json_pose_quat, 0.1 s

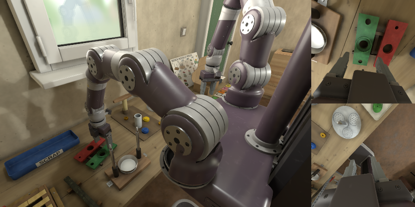R 248 -327 273, 0 0 -100, -60 -80 0, 42. L 523 177 82, 0 0 -100, 97 26 0, 74. Base. Camera -37 414 666, 56 -63 -53, -74 -67 1
{"right": {"position": [0.248, -0.327, 0.273], "rotation": [0.001, -0.948, 0.318, 0.003], "gripper": 0.042}, "left": {"position": [0.523, 0.177, 0.082], "rotation": [0.001, 0.610, 0.792, 0.002], "gripper": 0.074}, "base": [0.000, 0.000, 0.000]}

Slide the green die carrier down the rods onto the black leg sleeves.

{"left": {"position": [0.522, 0.178, 0.069]}}
